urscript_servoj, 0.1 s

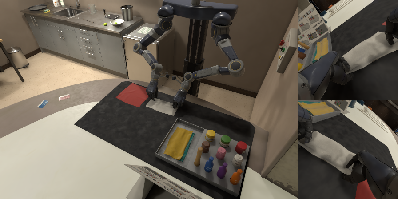R joints 55 44 -110 98 11 -58 67, 460 -98 15, 0 13 -99, 100 2 0, 12, tips 14 26 126, 15 62 126, 7 44 74, -10 40 66, -22 39 60. L joints 38 63 -121 96 14 -54 97, 464 78 15, 1 -13 -99, -100 2 -1, 8, tips 15 -30 124, 15 -63 126, 6 -43 75, -10 -40 66, -21 -39 59. Torso joints 790. Base. Camera 1401 453 989, -62 -40 -67, -51 86 -4
servoj([0.9566, 0.7624, -1.9162, 1.7087, 0.1859, -1.0037, 1.1780]) # right
rq_move(222) # right
set_thumb([0.014, 0.026, 0.126]) # right
set_index([0.015, 0.062, 0.126]) # right
set_middle([0.007, 0.044, 0.074]) # right
set_ring([-0.010, 0.040, 0.066]) # right
set_little([-0.022, 0.039, 0.060]) # right
servoj([0.6713, 1.1052, -2.1169, 1.6840, 0.2527, -0.9459, 1.6853]) # left
rq_move(235) # left
set_thumb([0.015, -0.030, 0.124]) # left
set_index([0.015, -0.063, 0.126]) # left
set_middle([0.006, -0.043, 0.075]) # left
set_ring([-0.010, -0.040, 0.066]) # left
set_little([-0.021, -0.039, 0.059]) # left
set_torso([0.790])
set_base([0.000, 0.000, 0.0000])

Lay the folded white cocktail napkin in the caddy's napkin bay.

servoj([0.9416, 0.7639, -1.9027, 1.6844, 0.1954, -0.9897, 1.1717]) # right
rq_move(255) # right
set_thumb([0.016, 0.044, 0.121]) # right
set_index([0.017, 0.050, 0.122]) # right
set_middle([0.007, 0.044, 0.072]) # right
set_ring([-0.010, 0.040, 0.064]) # right
set_little([-0.021, 0.039, 0.058]) # right
servoj([0.6589, 1.1093, -2.1085, 1.6634, 0.2791, -0.9344, 1.6720]) # left
rq_move(237) # left
set_thumb([0.015, -0.029, 0.124]) # left
set_index([0.015, -0.061, 0.126]) # left
set_ring([-0.011, -0.040, 0.066]) # left
set_little([-0.021, -0.039, 0.060]) # left
